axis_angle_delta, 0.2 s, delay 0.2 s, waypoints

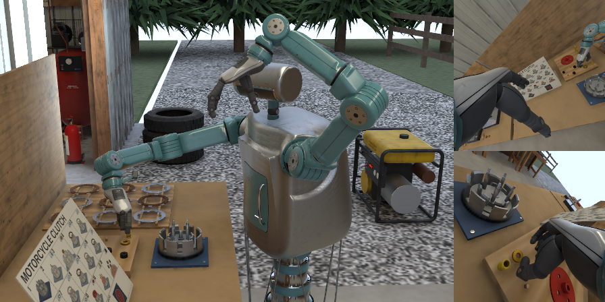R 574 -8 65, 0 0 -100, -9 100 0, 22, tips 16 21 106, 17 71 107, 6 44 73. L 325 306 496, 0 0 -100, -100 0 0, 96, tips 15 12 123, 21 -106 124, 4 -106 125. Base. Camera 777 1563 776, -31 -91 -28, -95 33 0

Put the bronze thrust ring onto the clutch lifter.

right position: 0.0 0.0 -3.8; rotation: -0.60 -0.49 -0.63 0.2; gripper: 2.2; thumb: 0.0 0.1 0.0; index: 0.0 0.2 0.0; middle: 0.0 0.0 0.2
left position: 0.0 0.0 -0.1; rotation: 0.03 -0.99 -0.14 0.1
base: 0.0 0.0 0.0
